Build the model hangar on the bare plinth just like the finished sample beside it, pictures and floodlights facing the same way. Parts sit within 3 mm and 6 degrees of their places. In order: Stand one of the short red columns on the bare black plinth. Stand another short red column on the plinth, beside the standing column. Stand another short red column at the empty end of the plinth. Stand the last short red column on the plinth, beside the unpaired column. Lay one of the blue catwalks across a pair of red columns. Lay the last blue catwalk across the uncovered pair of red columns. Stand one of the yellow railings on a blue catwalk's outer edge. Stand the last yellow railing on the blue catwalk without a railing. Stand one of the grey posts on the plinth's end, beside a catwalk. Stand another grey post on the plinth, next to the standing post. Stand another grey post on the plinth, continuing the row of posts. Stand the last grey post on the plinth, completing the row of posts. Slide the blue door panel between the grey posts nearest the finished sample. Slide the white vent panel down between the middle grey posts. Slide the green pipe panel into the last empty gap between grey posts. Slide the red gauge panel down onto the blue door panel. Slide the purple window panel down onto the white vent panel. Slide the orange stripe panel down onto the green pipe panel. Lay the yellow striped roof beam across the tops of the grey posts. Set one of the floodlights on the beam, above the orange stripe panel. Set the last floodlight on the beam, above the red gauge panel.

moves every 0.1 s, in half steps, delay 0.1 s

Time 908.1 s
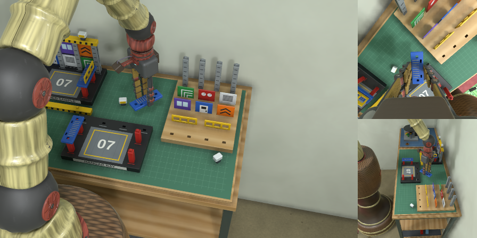C550 R471740477501600500561500421035e446590408

R485488431500462500500
R485488431498460501500
R486488432498460501500
R488490431498462501500
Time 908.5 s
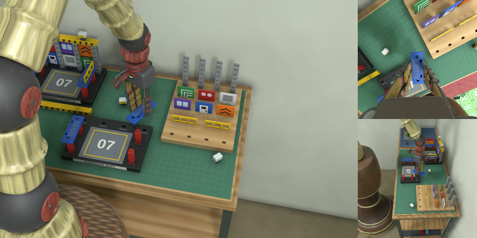C550 R468738464500600501580500440035e444584399

R487490430500462500500
R486492432500462500500
R487500437500466500500
R489510447497470499500
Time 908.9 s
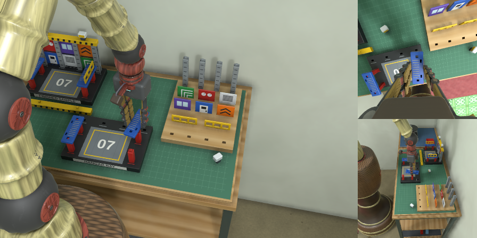C550 R465736450500600501593500464035e442579390

R494520466497480499500
R498522482498490501500
R499520491
R499512496
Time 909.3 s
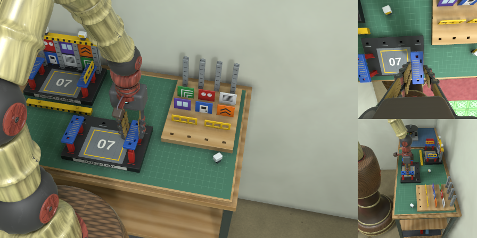C550 R463739443500600500598500479035e442580389

R499504496502500499500
hold
hold
hold
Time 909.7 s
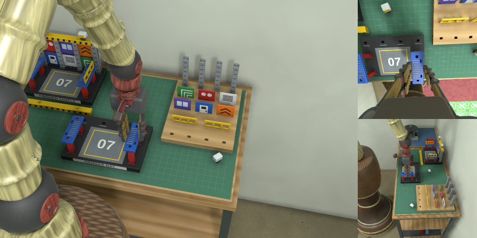C550 R463741442500600500598500479035e443580389

hold
R502506499
R502512499
R501516497
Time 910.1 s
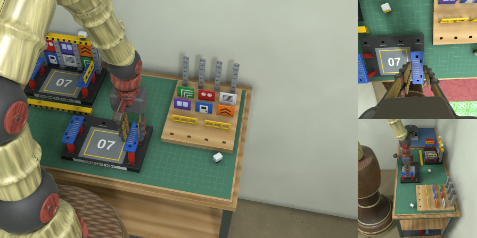C550 R463741443500600500598500479035e443581390

R501514497
R501510497
hold
hold
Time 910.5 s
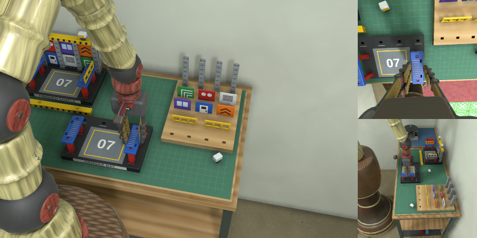C550 R464744443500600500598500479035e444582392

R499502496500500500512
hold
hold
hold
hold
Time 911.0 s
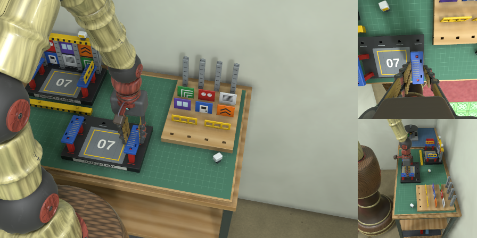C550 R464744443500600500598500479035e444582392

R501500497
hold
hold
hold
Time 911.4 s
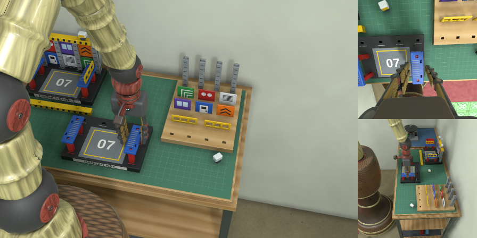C550 R464744443500600500598500479047e444582392

hold
R499480498
R502460499500502500500
R512442507500512500500
R520444513500524500471
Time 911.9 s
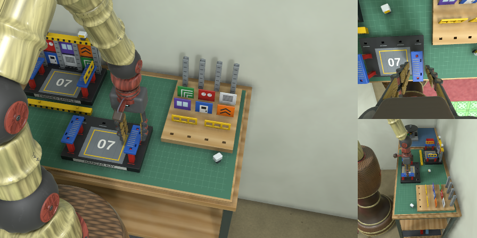C550 R464739443500600500598500478047e443580389

R529462522501534502500
R533484524501538502500
R534502523500540500500
R534508523500540500500
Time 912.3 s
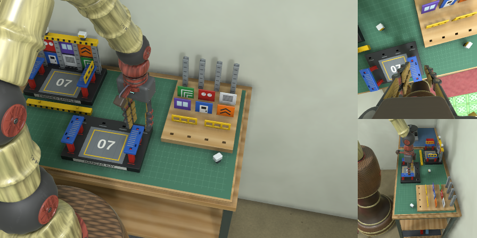C550 R469733447500600501590501456039e443577387

R533510521502540499500
R533510521502540499500
R533512521502540499500
R534512523502538499500
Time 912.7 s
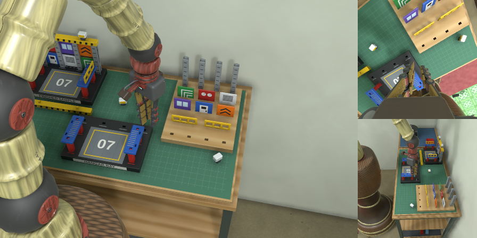C550 R476735452500600501574500432018e447580391

R533514521502538499500
R533512521503540501500
R532512522503540501500
R532510522503538501500
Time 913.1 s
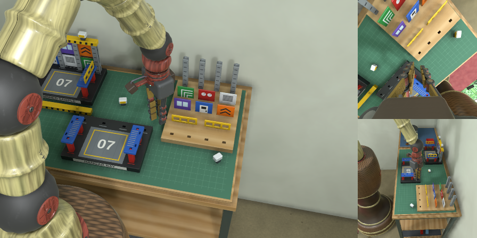C550 R483738457500600502552501415018e452584395

R532512522502538499500
R533512521500540500500
R532512522500540500500
R532512522503540501500
